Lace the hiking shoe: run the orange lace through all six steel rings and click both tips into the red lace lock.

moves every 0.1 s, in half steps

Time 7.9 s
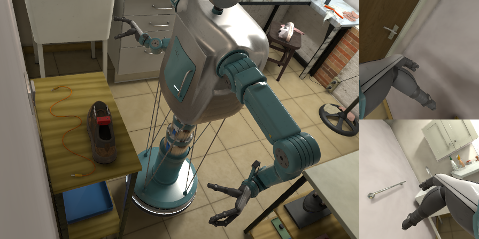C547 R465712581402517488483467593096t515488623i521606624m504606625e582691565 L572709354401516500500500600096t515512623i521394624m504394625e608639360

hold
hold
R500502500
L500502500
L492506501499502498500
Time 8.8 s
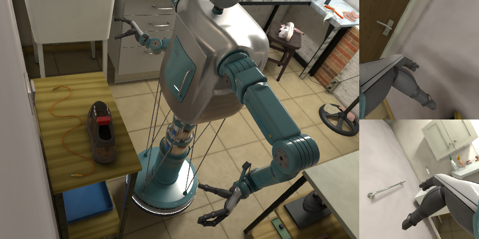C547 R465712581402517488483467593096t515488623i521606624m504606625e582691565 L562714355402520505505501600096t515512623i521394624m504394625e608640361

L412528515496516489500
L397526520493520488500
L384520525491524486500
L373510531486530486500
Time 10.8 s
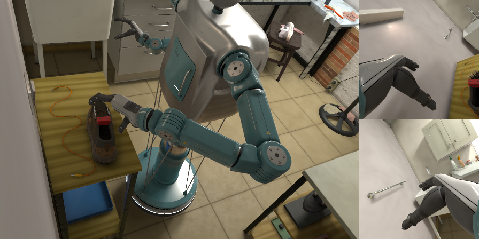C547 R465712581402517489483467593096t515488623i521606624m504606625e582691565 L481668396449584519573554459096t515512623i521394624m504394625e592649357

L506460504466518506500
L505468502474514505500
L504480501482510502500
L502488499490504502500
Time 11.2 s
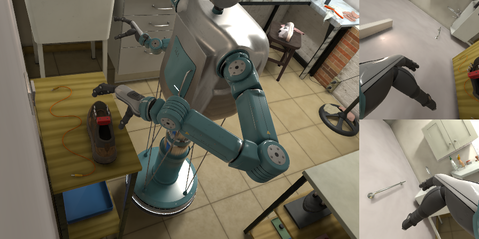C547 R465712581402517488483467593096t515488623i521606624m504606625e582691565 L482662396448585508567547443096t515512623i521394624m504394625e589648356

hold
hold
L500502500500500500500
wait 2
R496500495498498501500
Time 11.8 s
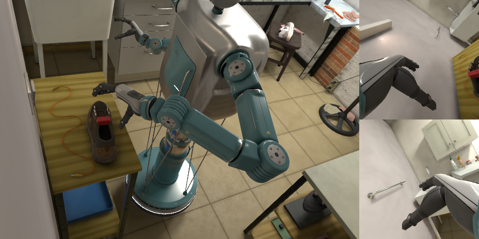C547 R465712581402517488483467593096t515488623i521606624m504606625e582691565 L482662396447585508567547443096t515512623i521394624m504394625e589648356

R482500473494490502500
R456500437489474504500e474522503
R432498395483458506500e455534505 L500500500
R417492351477442506500e438542510
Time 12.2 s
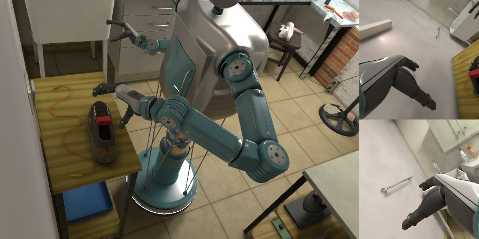C547 R456712568405513471469473591096t515488623i521606624m504606625e577695566 L482662396447585508567547443096t515512623i521394624m504394625e589648356

R414482314474428505500e419546512
R421472286475416502500e401546514
R441466270482408498500e386542515
R467466272490404491500e376534517
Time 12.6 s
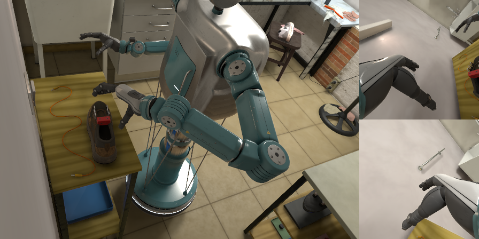C547 R441707523436502423424486563096t515488623i521606624m504606625e557705568 L482662396447585508567547443096t515512623i521394624m504394625e589648356

R494474288503408486500e371522514
R513488317517416481500e371510514
R522504354529426479500e373498514
R523516394535440479500e383490512
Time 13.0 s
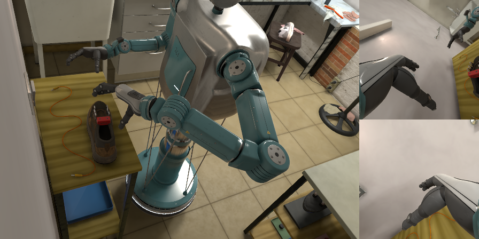C547 R444704484491514401400495508096t515488623i521606624m504606625e531708570 L482662396447585508567547443096t515512623i521394624m504394625e589648356

R519524429540454481500e398482511
R513528459539468484500e414480510
R505524479534478488500e433480509
R499520492525488493500e453484506
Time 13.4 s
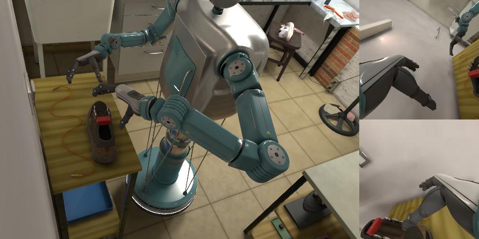C547 R448711473519539410402508483096t515488623i521606624m504606625e514704572 L482662396447585508567547443096t515512623i521394624m504394625e589648356

R497510499516494496500
R500504500
hold
hold
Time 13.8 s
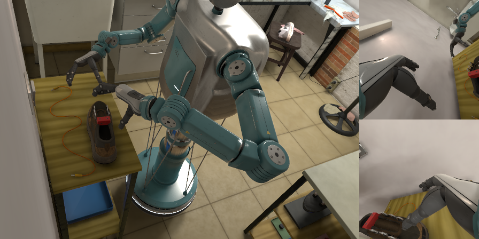C547 R448712473522545413402511481096t515488623i521606624m504606625e510703572 L482662396447585508567547443096t515512623i521394624m504394625e589648356

hold
B501499500
B508498501
B517495503
B519494504
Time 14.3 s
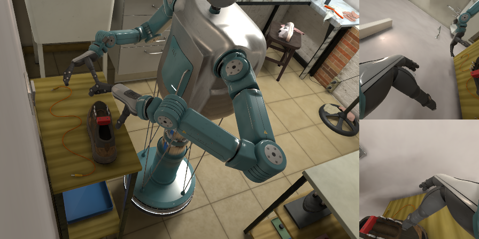C547 R443712472522544413403511481096t515488623i521606624m504606625e506703572 L478662395447585508568547443096t515512623i521394624m504394625e586648356

B512497502
hold
hold
hold
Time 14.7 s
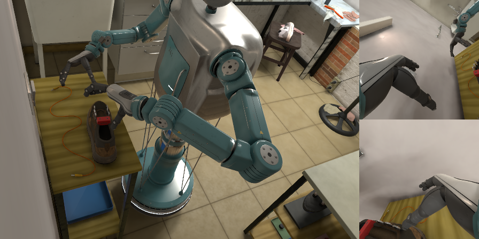C547 R442712472522544413403511480096t515488623i521606624m504606625e503703571 L477662394447585507568547444096t515512623i521394624m504394625e584648356

hold
hold
hold
hold
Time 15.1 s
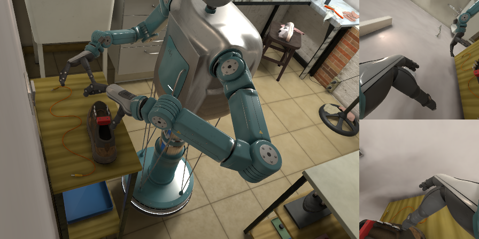C547 R442712472522544413403511480096t515488623i521606624m504606625e503703571 L477662394447585507568547444096t515512623i521394624m504394625e584648356

hold
hold
Rm500499500
Ri498500500m500488501
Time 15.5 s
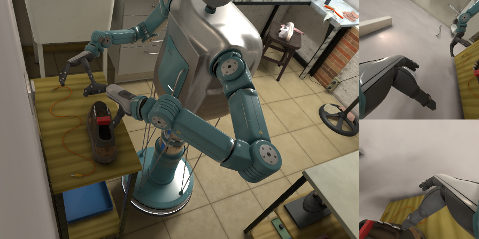C547 R441712472522544413403511480096t515488623i521606624m504605625e503703571 L476662394447585507568547444096t515512623i521394624m504394625e584648356

Ri496500500m500457488
Ri495500500m501443464
Rm502458455
Ri498500500m502482467
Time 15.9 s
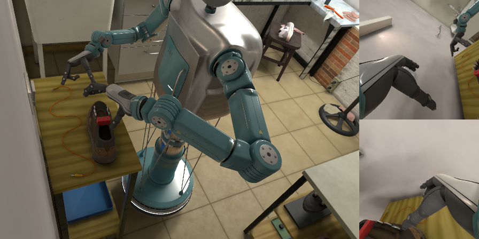C547 R441712472522544413403511480073t515488623i516604624m505546586e503703571 L476662394447585507568547444096t515512623i521394624m504394625e584648356

hold
Rm500498493
Rm500499495
hold
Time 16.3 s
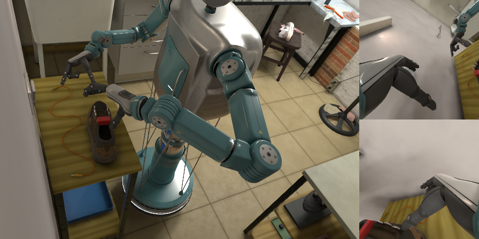C547 R441712472522544413403511480072t515488623i516606624m506543575e503703571 L476662394447585507568547444096t515512623i521394624m504394625e584648356

Li498500500m500512501
Li496500500m500543488
Li495500500m501558464
Lm502542455
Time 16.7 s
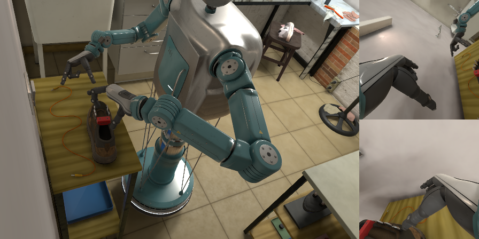C547 R441712472522544413403511480072t515488623i516606624m506543574e503703571 L476662394447585507568547444076t515512623i517395624m505447601e584648356

Li498500500m502518467
Lm501504486
Lm500502493
Lm500501495
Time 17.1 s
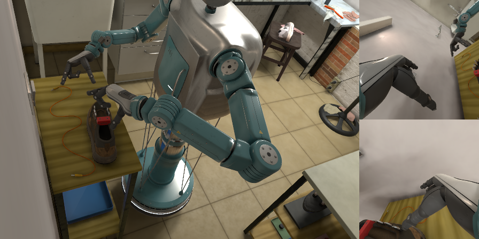C547 R441712472522544413403511480072t515488623i516606624m506543574e503703571 L476662394447585507568547444072t515512623i516395624m506456577e584648356

Rt500505501i500496501 L498504501t500495501i500505501
R499496498501502497500t500510502i500490502 L496512499499502496500t500490501i500510501
R499494496t500512501i500488501 L493520498498506494500t500488501i500512501
R499492492503502497500t500513500i500487500 L489530498497508492500t500489499i500513495
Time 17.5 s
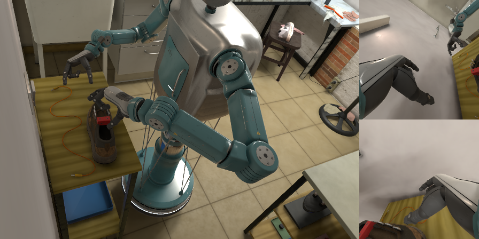C547 R441711471522545413403512481054t515499625i516593626m506543574e503703570 L475665394450586508567545441054t515501624i516407625m506457574e582649356

R499490492503504497500t500510500i500489500 L484540497497510491500t500489494i500513488
R498488490502504495500t500511500i500488500 L482548496495512487500t500488486i500513483
R498488490502504495500t500512500i500488500 L480554497493512486500t501489484i501510488
R500486487504506494500t500511500i500488500 L480556497493514486500t500491488i501510494
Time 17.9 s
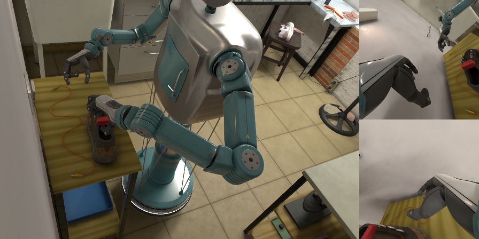C547 R441709469521546414403516485032t515513625i516578625m506543574e502704567 L472676394458591508566536434030t516486610i516424608m506457574e575655356

R500486487506506494500t500510500i500488500 L479558495493514486500t501489494i501509499
R498484488505506492500t500509500i500488500 L479558495495514485500t501490498i501505500
R498484488504506492500t500509500i500489500 L478558497495514485500t501490499i500505500
R498484488504506494500t500510500i500494500 L478556497493514486500t500497500i500501499
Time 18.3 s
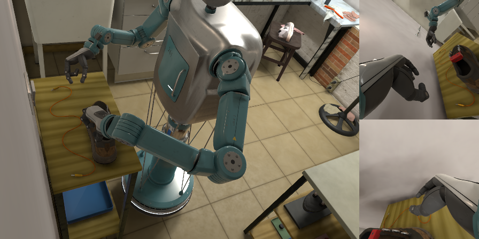C547 R441706467520547414403521489016t515523625i516565626m506543574e500705562 L468686393468594509562528427015t517475606i517432608m506457574e565661358

R500484487504506494500t500503499i500496499 L478558497493514486500t500499499i501507497m500500498
R500484487504506494500t501513496i502485495m500500498 L477558495493514486500t500504500i501503500m500499500
R498484488504506492500t500504500i500499500m500501500 L477558495493514486500t500498500i500502501m500500501
R498486490504504492500t500508498i500495498m500500499 L478556497493512486500t500498500i500501501m500500501
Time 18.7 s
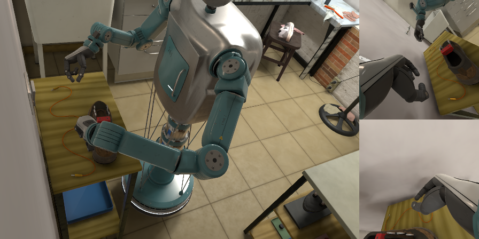C547 R440702464518549415404527495002t516534623i516557624m506544573e498706557 L463700392480598506556517419012t517474606i518436607m506457574e555665362

R498488490504504494500t501516495i502487495m500500497 L478556497495512485500t501490497i501508497m500500498
R498490490505504496500t500498501i500503501m500500501 L480556497495514485500t501498500i500500501m500499500
R498488490502504495500t499493503i498510504 L480554497493514488500i499497501m500500501
R499490492502504495500i498510503m500500502 L482548498493512488500
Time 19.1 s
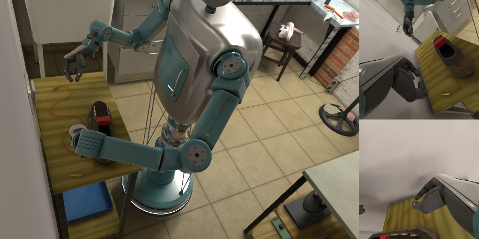C547 R440700462518551416405531498003t515534624i516559625m506544574e495705554 L459712391491599504549508413009t518470606i518436608m506456574e544668367

R500490494 L485542499494510489500
R500492494503502497500 L487536498495508491500
R501494496 L489532498495506493500
R499494496501502497500 L489528498497506492500
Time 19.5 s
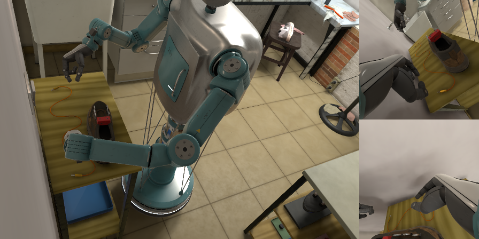C547 R440699461518552416405532500006t515532625i515561626m506544574e493705551 L457719391497600501544503410010t518471606i517435608m506457574e537669372

R499494496501502497500 L491522499498506494500
R499496496501502497500 L494514500499504496500
L497510499
L500504500497500499500
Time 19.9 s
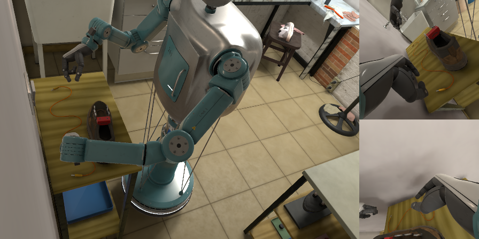C547 R440698460517552416406534502006t515532625i515561626m506544574e493705550 L456722390500600500542500409010t518471606i517435608m506457574e533669374

hold
L498498501500500500500
hold
L500500500
hold
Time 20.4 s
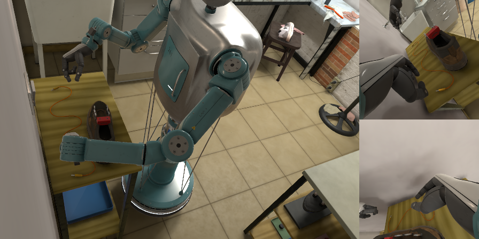C547 R440698460517552416406534502006t515532625i515561626m506544574e493705550 L456722391500600500542500409010t518471606i517435608m506457574e532669375

R500508500e504510494 L500508500e500510500
R500522500e509528488 L500522500e499534504
R500538500e509544484 L500540500e498558507
R499550498e510552486 L500552500e499568509
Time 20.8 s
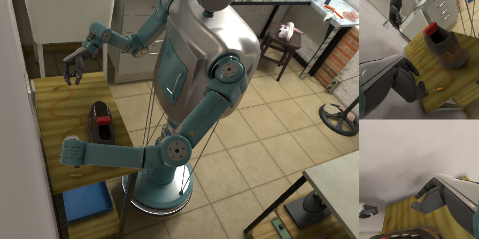C547 R440704460517552416406534502006t515532625i515561626m506544574e494710548 L456728391500600500542500409010t518471606i517435608m506457574e532675375

R499556498e512554487 L500556500e497568510
R500548500e509550488 L498548501500500500500e498560505
R501542502e505548490 L500542500e498556501
R500542500e503548490 L500542500e499554498
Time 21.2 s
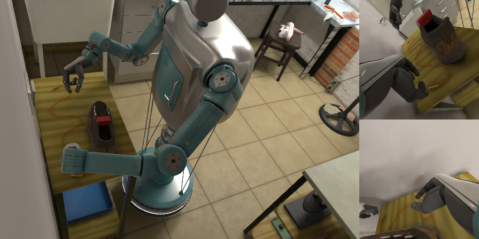C547 R440714460517552416406534502006t515532625i515561626m506544574e496721546 L456739391500600500542500409010t518471606i517435608m506457574e532689376

R500542500e502548489 L500542500e499556498
R500542500e502548489 L500542500e499556498
R500542500e502548489 L500542500e500556500
R500538500e503548486 L500538500e500556500
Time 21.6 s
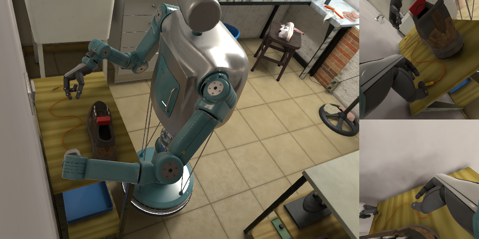C547 R439722460517552416406534502006t515532625i515561626m506544574e497731544 L456746391500600500542500409010t518471606i517435608m506457574e532701376

R500528500e498546484 L500528500e499554496
Re498532484 Le499536498
hold
R502498499
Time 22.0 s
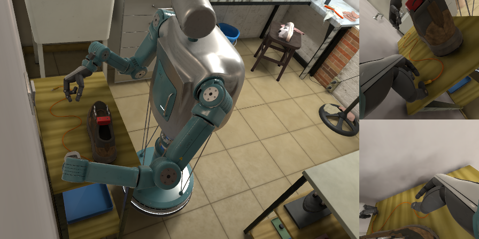C547 R439725460517552416406534502006t515532625i515561626m506544574e497738541 L456750391500600500542500409010t518471606i517435608m506457574e532708376

L500500500
hold
hold
L500516500
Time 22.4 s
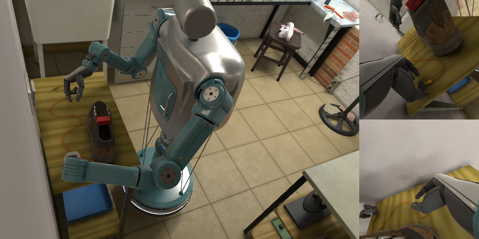C547 R440725460517552416406534502006t515532625i515561626m506544574e497737541 L456750391500600500542500409010t518471606i517435608m506457574e532708376

L499530498
L499536498
L499530498
L500518500
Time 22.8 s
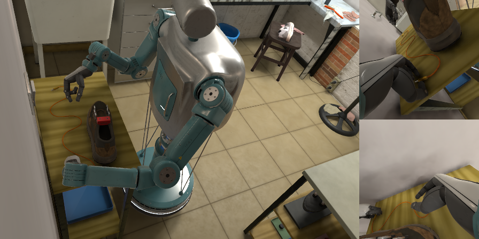C547 R440725460517552416406534502006t515532625i515561626m506544574e497737541 L455756390500600500542500409010t518471606i518435607m506457574e532709377

hold
L502504499498500501500i500500501
hold
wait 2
R500500500 Lt500495500i501504501
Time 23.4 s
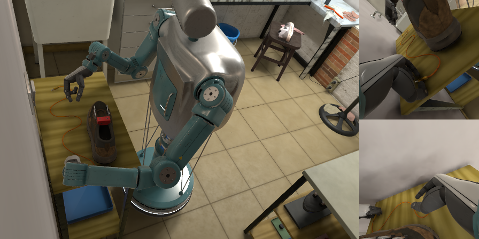C547 R440726460517552416406534502006t515532625i515561626m506544574e497737541 L455756390499600500542500409010t518471606i518436607m506457574e532710377

hold
L502506499i500504500
Lt500498500i500505500
hold
